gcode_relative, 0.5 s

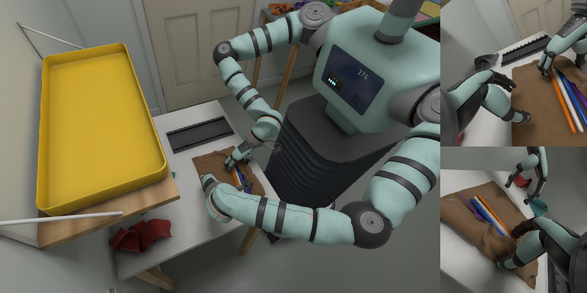R 425 -19 15, 2 0 -100, 100 0 2, 58, tips 13 4 105, 18 74 105, 4 74 105. L 541 46 53, -30 -12 -95, -34 94 -1, 58, tips 12 -4 105, 18 -74 106, 3 -74 106. Base. Camera 676 337 709, -26 -53 -80, -91 40 3

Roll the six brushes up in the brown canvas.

T1 G91 G1 X0.0 Y0.0 Z0.0 A0.0 B0.0 C0.0 S56.9
T1 M100 (index) -0.5 -0.9 -0.2
T2 G91 G1 X-23.1 Y18.8 Z4.3 A-1.5 B4.3 C17.4 S57.9
